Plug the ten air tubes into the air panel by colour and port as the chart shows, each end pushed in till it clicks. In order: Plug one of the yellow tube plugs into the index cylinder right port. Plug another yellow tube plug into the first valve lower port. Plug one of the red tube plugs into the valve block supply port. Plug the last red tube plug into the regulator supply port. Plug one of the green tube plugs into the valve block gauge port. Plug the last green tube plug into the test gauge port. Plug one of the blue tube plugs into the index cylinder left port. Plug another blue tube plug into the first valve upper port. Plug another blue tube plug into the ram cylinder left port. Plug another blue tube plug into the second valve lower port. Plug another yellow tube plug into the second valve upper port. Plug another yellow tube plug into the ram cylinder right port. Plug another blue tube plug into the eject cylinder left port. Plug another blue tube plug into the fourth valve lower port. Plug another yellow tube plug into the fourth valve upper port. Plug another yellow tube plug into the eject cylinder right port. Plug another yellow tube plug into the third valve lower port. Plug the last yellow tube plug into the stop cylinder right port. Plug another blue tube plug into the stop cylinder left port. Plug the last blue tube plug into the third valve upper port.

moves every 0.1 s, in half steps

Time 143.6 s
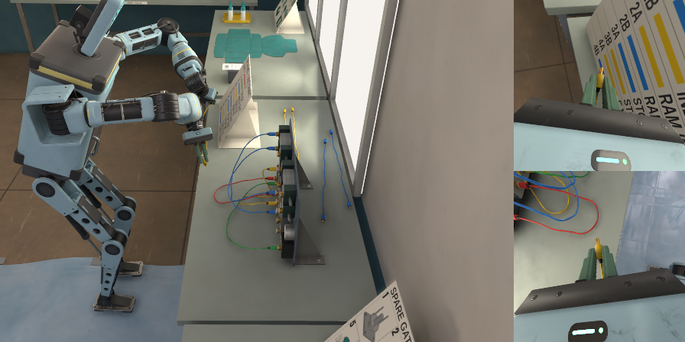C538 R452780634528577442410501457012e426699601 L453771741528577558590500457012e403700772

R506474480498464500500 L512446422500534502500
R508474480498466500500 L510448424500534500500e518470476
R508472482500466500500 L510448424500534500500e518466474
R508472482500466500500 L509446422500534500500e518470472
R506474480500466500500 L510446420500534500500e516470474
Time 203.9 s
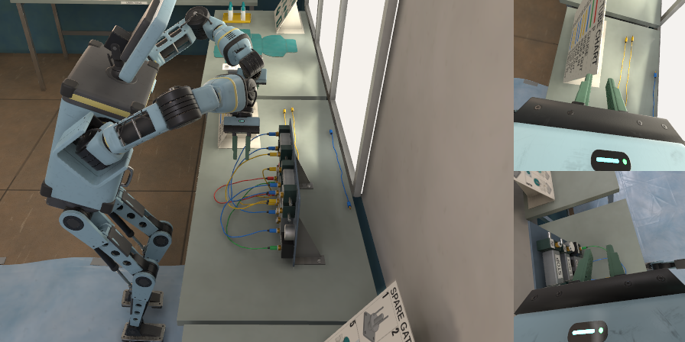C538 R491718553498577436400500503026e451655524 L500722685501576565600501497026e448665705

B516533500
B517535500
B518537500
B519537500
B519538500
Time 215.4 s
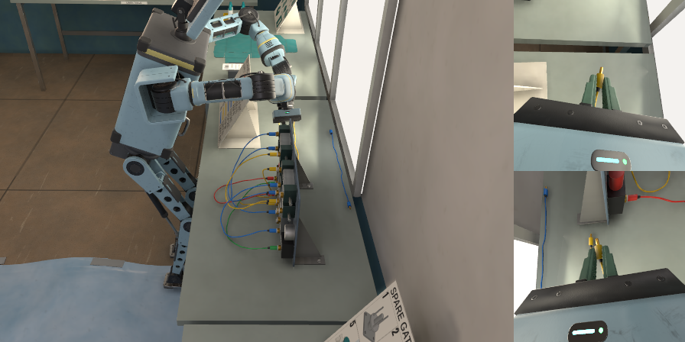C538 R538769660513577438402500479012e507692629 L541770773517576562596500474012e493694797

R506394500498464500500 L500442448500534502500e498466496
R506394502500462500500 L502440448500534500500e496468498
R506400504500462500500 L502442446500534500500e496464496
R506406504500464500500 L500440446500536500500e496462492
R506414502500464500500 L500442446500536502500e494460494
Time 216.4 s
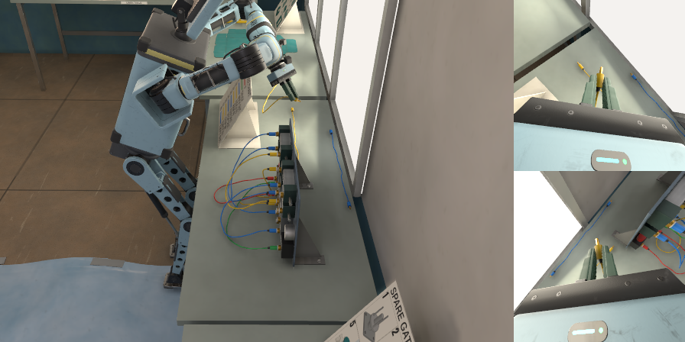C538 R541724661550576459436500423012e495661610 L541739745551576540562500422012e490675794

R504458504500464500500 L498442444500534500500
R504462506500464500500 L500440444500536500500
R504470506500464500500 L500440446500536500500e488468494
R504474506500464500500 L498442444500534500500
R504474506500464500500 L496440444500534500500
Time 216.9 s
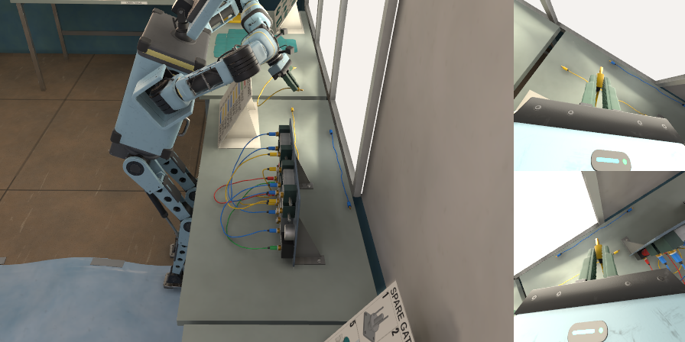C538 R542713663561577480470500405012e491659599 L540721729562576520530500405012e488667792

R502476506502464500500e482500460 L498442444500534500500
R502478504502468500500e482500464 L498448452500530500500
R502482504500472500500e486502470 L498456460498526500500
R500488504500478500500 L498468470498520502500
R500490502500486498500 L500476478500514500500
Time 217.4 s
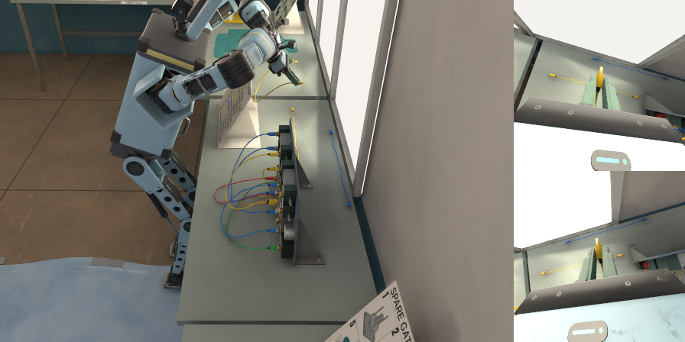C538 R542707664564577499498501400012e487659591 L540708717564577502504500400012e486663790

R502496500500492500500 L500490488
R500498500500498500500 L500496496500502500500
hold
hold
hold
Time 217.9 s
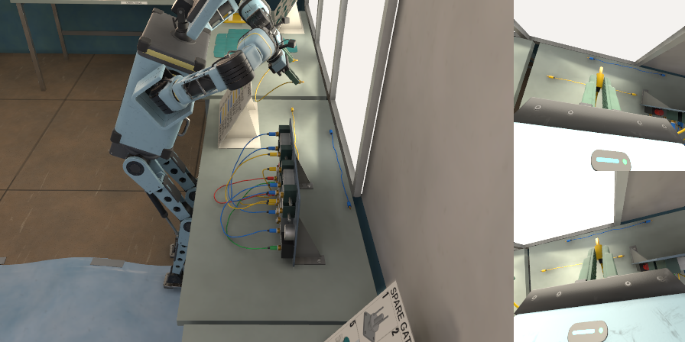C538 R542707664565576501501501400012e486659590 L540706715564577500501500400012e486662790

hold
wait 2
B499498500
B498496500
B497493500
R500500498 B496490500
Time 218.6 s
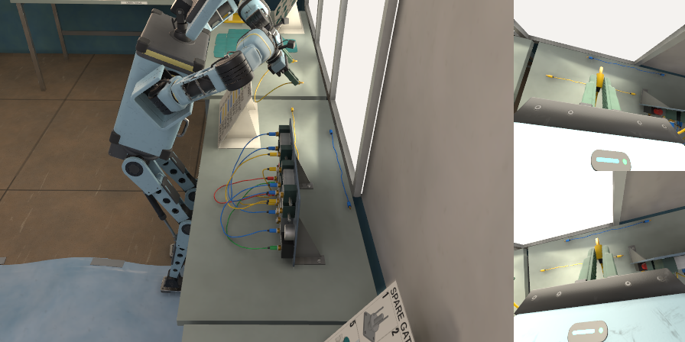C538 R541707662565576501501500400012e486659588 L539706713564577500501500400012e485663788

B495487500
B494485500
B492482500
B491479500
B490477500
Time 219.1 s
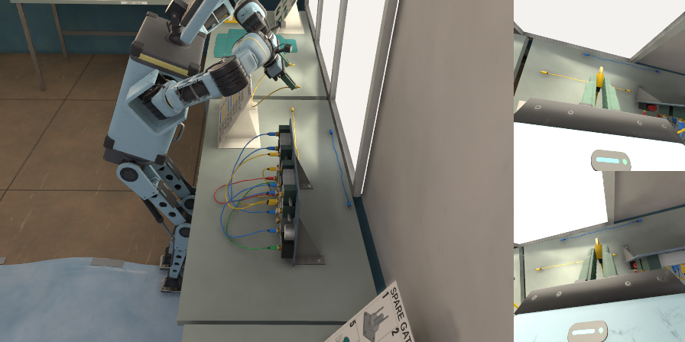C538 R537707653565576501501500400012e482659579 L535706703564577500501500400012e482663779

B489475500
B489473500
B488471500
B487469500
B486467500
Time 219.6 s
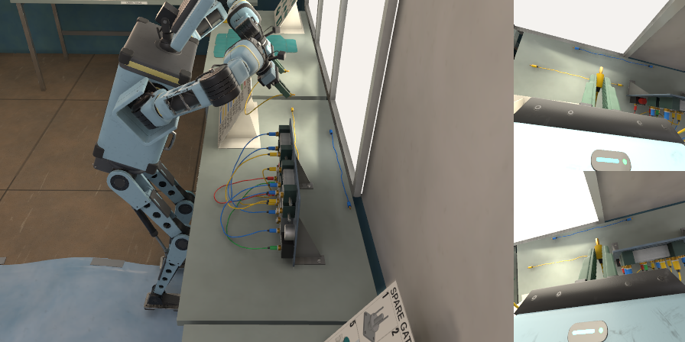C538 R531707637565576501501500400012e476659564 L528707688564577500501500400012e475663764

B485465500
B485464500
B484463500
B484462500
B484461500
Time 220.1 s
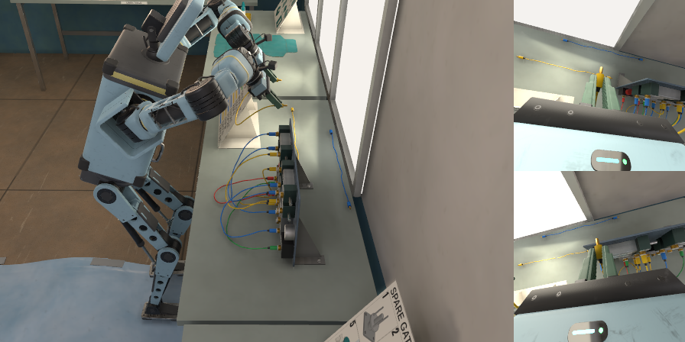C538 R522707617565576501501500400012e468659544 L520706667564577500501500400012e467663744

B484461500
B483461500
B483460500
B483460500
B483461500
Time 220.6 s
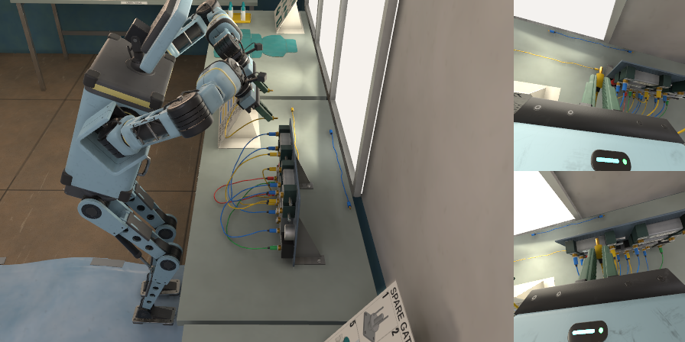C538 R513707595565576501501501400012e459659522 L511706645564577500501500400012e458663722

B484462500
B484462500
B485463500
B485464500
B485465500
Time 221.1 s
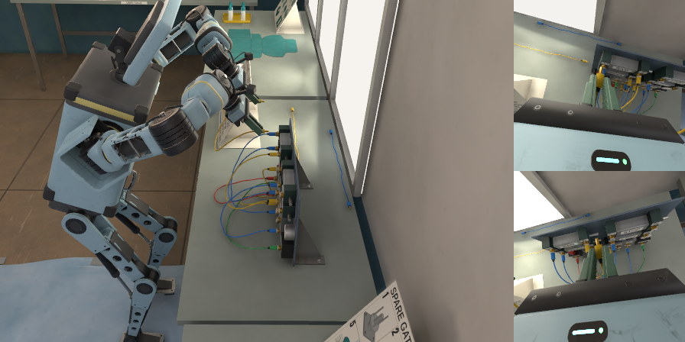C538 R505707574565576501501501400012e450659502 L503706625564577500501500400012e450663702

B486467500
B487469500
B488470500
B488472500
B489475500
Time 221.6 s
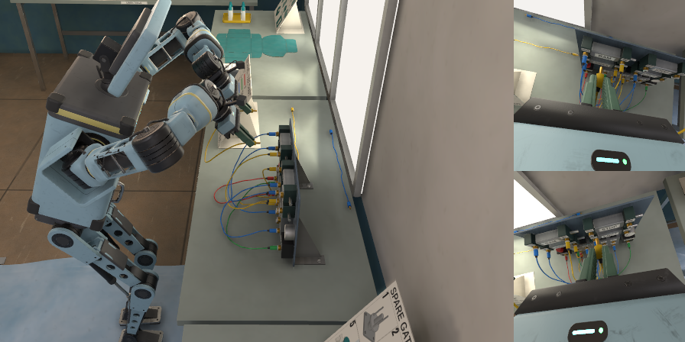C538 R499707559565576501501501400012e443659485 L497706610564577500501500400012e443663685

B490477500
B491479500
B492482500
B494485500
B495487500
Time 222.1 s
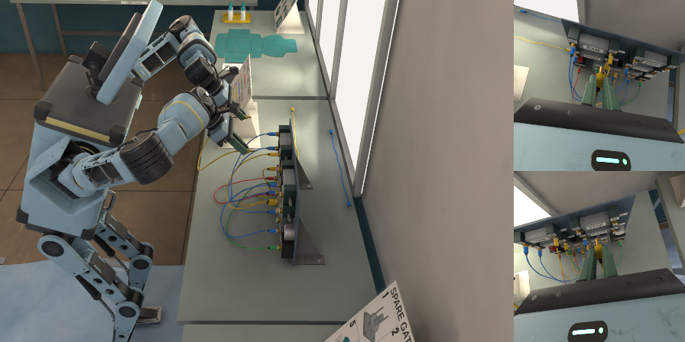C538 R494707548565576501501501400012e439659474 L492706598564577501501500400012e439663674

B496490500
B497493500
B498496500
hold
hold
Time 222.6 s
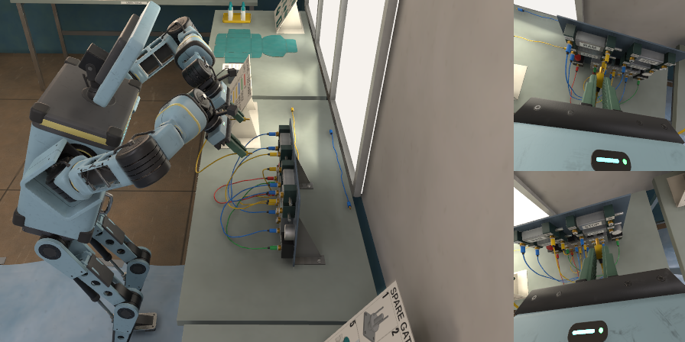C538 R493707545565576501501501400012e437659470 L491706596564577500501500400012e437663671

hold
hold
hold
hold
R502510490 L500516484
R504520480 L500534466
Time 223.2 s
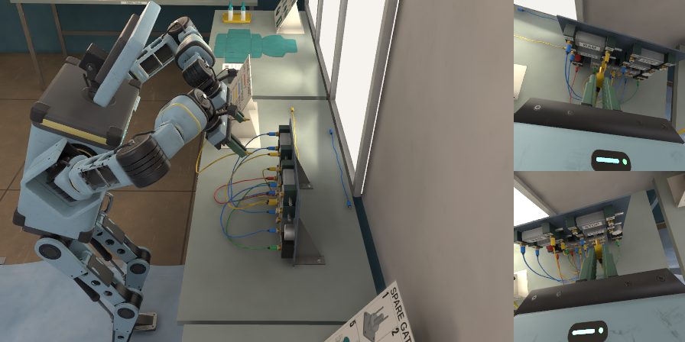C538 R493707545565576501501500400012e437660470 L491707596564577500501500400012e438663670

R506530466 L500554446
R508536458 L500564432
R508540454 L500572424e538518426
R508542454 L498574422
R506542454 L498576422
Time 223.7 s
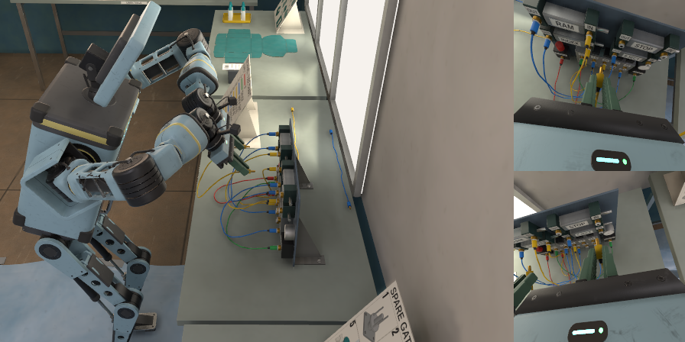C538 R495717534565576501501501400012e436667460 L491725577564577501501500400012e448668652

R508544452e486528466 L498578424
R508544452e482522466 L500576422
R508544452e482526466 L500576422
R508544452498500500500 L500576422
R506546452 L504580428e510556420
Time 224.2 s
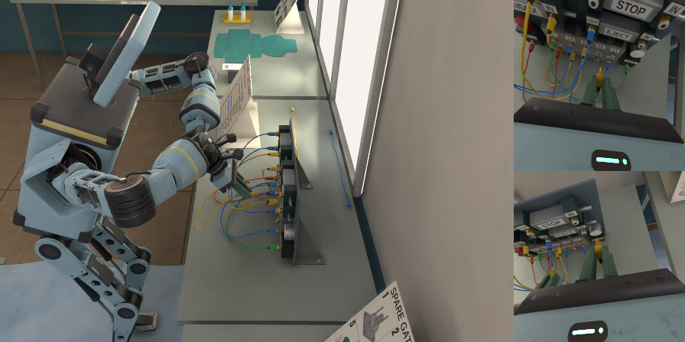C538 R497728522565576501501501400012e431675451 L491744558564577501501500400012e455681629

R508540452 L518582438e504554430
R508542452 L534586454e502560444
R508544454 L548582474500502498500e502562464
R508544454 L554578492e502558478
R506538458 L550562500e500546486
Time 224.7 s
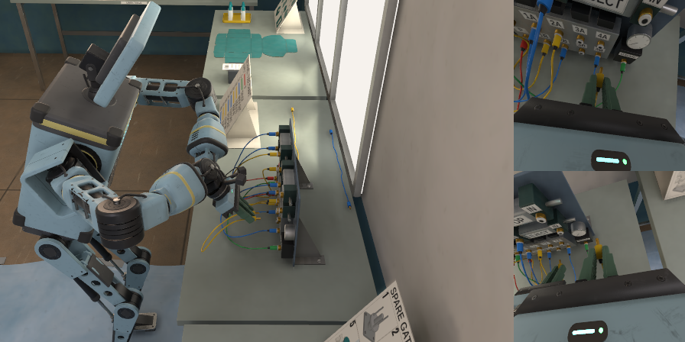C538 R499741508564576501501500400012e426683443 L501769545565576501501500400012e456697615

R504530466 L542546502e498534490
R504524474 L528532502
R504518482 L516520502
R502510492 L508508502
hold
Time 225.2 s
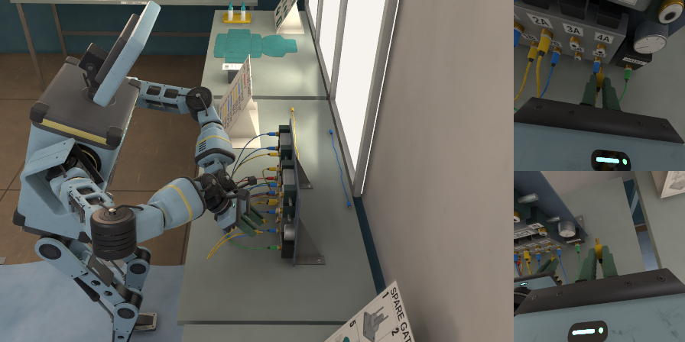C538 R501747502565576501501500400012e423686440 L508777545565576500501500400012e455703613

hold
hold
L500500500
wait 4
R500498500
hold
hold
hold
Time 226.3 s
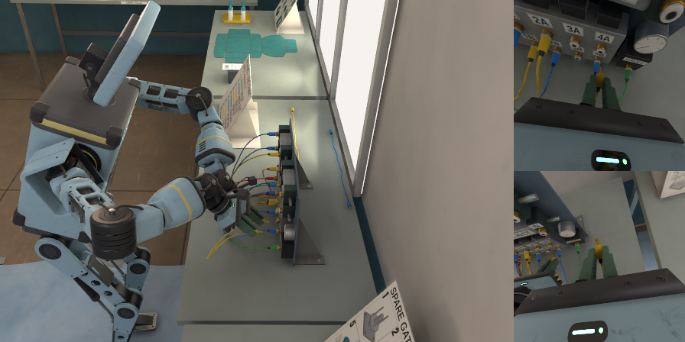C538 R500747502565576501501500400012e423686440 L508777545565576501501500400012e455703613

L510498504
L520496510
L524498510
L520500506
L516500502
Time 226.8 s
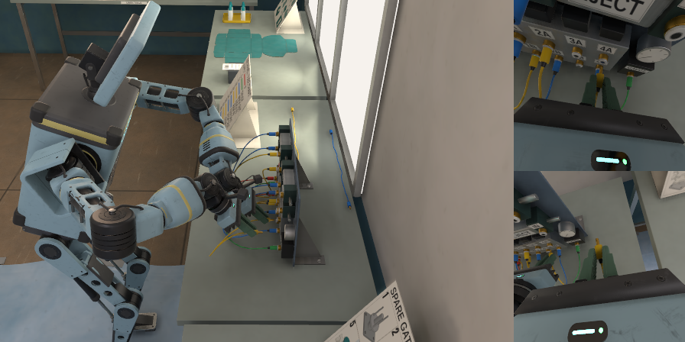C538 R501747502565576501501500400012e423686440 L512776547565576501501500400012e455703614

L514498500
L512498498
L512498500
L514500500
L516500500
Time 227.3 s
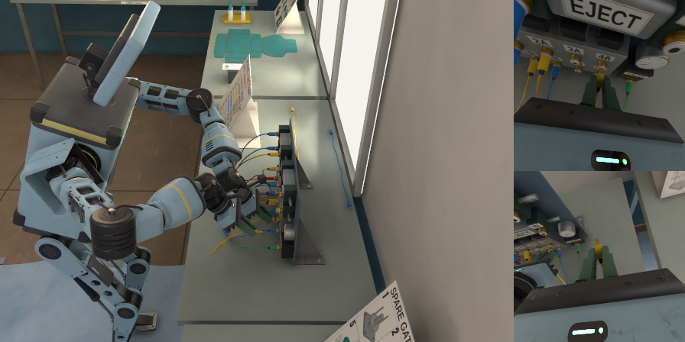C538 R500747502565576501501500400012e423686440 L516776547564577501501500400012e455704614

L512500500500500500500
hold
hold
L522500504500500496500
L534498506500500494500
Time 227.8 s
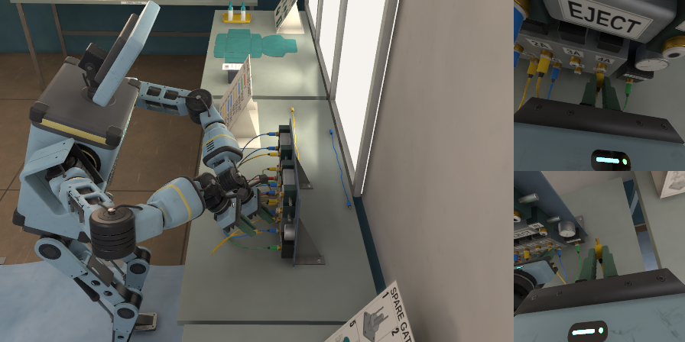C538 R500747502565576501501500400012e423686440 L517776547564577501501500400012e455705613

L540496510500500494500
R504502500 L546494512500500492500
L552494514500500490500e500498498
L550494516
L550492516
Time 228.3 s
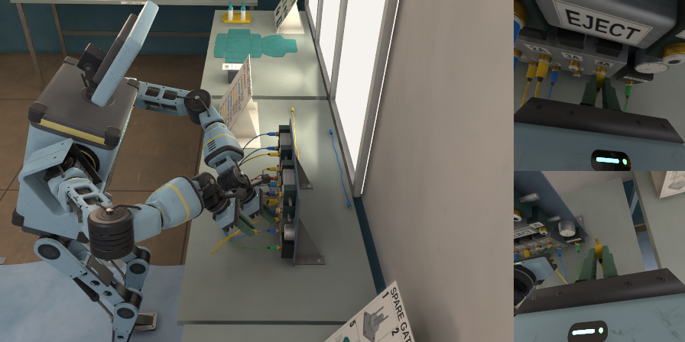C538 R499746502565576501501500400012e423687440 L518776547563577500499500400012e455705613

L548494514
L526498508500498492500
L504502500500498496500
L500502498
hold
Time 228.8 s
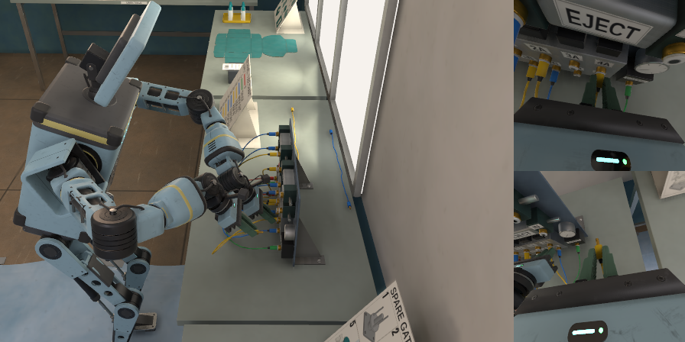C538 R501747502565576501501500400012e423686440 L518776547564577500500500400012e455705613

hold
hold
hold
hold
R500500500
L500502500500498500514
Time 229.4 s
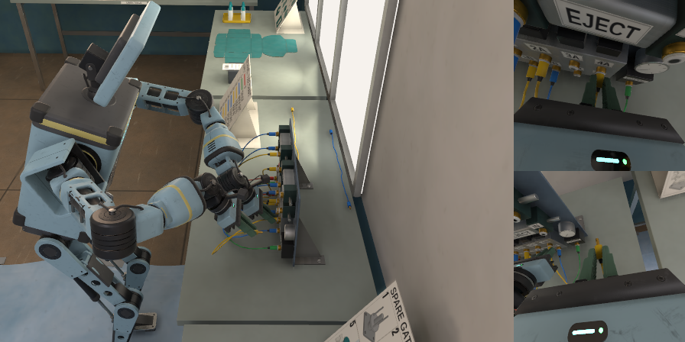C538 R500747502565576501501500400012e423686440 L518776547564577500500500400012e455705613

hold
L500500500500500500500
hold
R500496500
R500480496 L492490500
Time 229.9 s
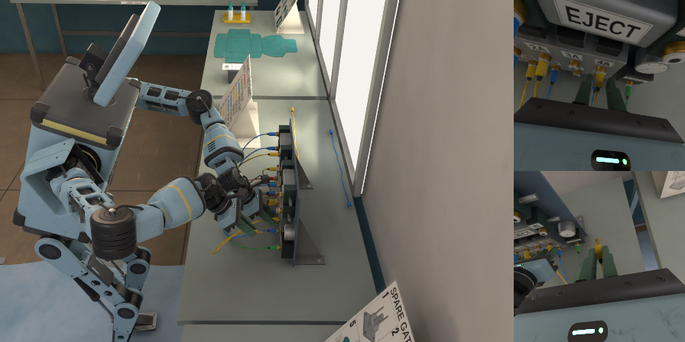C538 R500747502565576501501500400012e423686440 L518776547564577500501500400026e455705613

R500458492 L482478500
R498434488 L470462500e504464512
R498422490 L458450500e502452516
R500428510500500502500 L446436500e500444518
R502444538 L442428504
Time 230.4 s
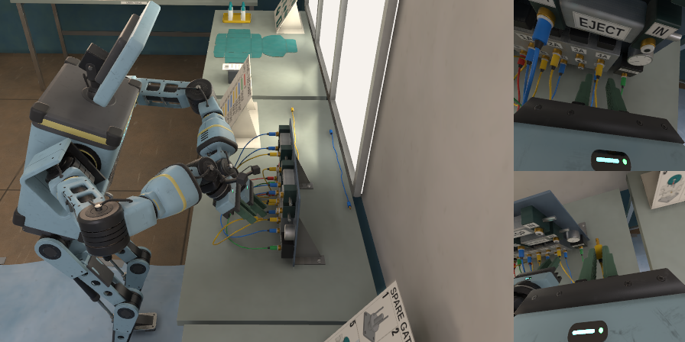C538 R500730501564577501501500400012e420681439 L509765547565576500501500400026e456695617

R502490564 L442428520
R500530578e556486550 L450428540
R500552584e562494556 L462438560e496444566
R500554584e564504560 L472454578e494452578
R502552584e562508564 L476484588500498500500e494474582
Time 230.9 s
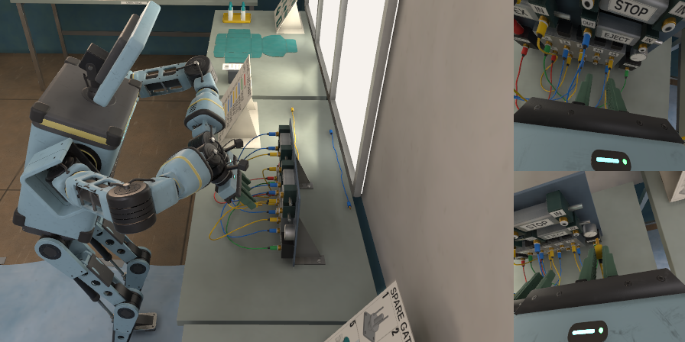C538 R500736521564577500501500400012e434677452 L496747559565576500500500400026e455680632

R502556580500500500500 L476518590e496498582
R510554568 L480532576e496508566
R518558552 L482540560e498518550
R526552530 L488536544e498514536
R530542510 L492524530
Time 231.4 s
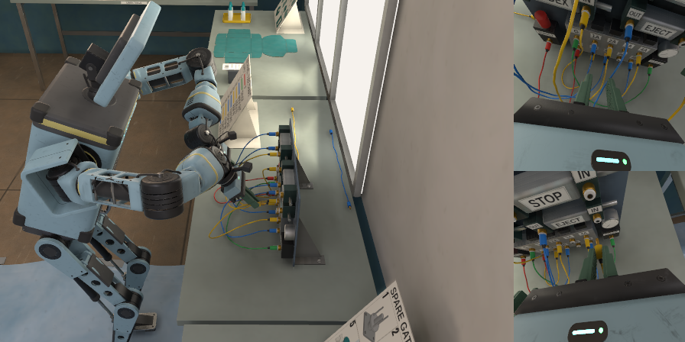C538 R503750537564577500501500400012e447683468 L491754577565576501501500400026e454682648

R524528500 L496512514
R514518498
hold
L500500500
hold
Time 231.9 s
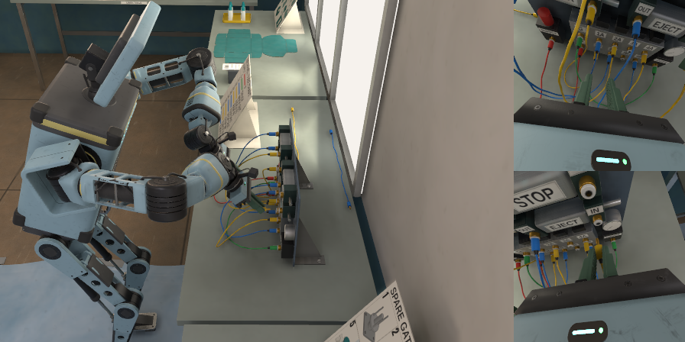C538 R507756537564577500501500400012e448686469 L490756580565576501501500400026e454683650

hold
hold
hold
R512498494
R522498490
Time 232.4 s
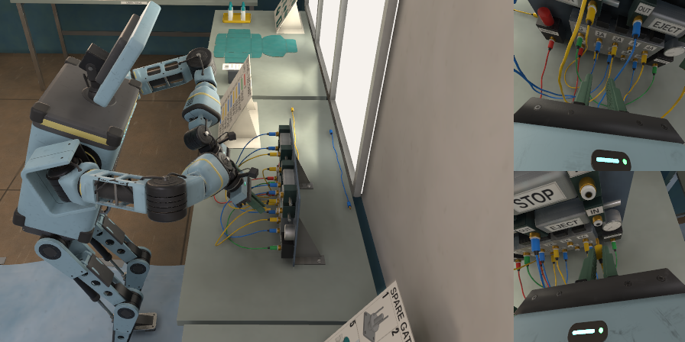C538 R508756537564577500501500400012e448686469 L490756580565576501501500400026e454683650

R524498490
R520498494
R516498498
R512500500
R512500500
